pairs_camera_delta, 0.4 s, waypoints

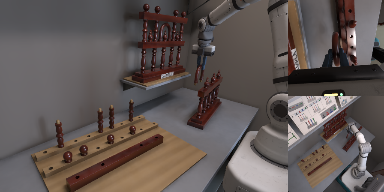R 323 -165 1023, 2 89 46, 80 26 -54, 17. Base. Camera 494, 6 -93 -36

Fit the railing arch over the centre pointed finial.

position x=+59 y=-32 z=+34 rotation rx=-0.1 ry=-1.7 rz=-1.0 grip=-17 | base forward=+0 left=+0 turn_left=+0.0
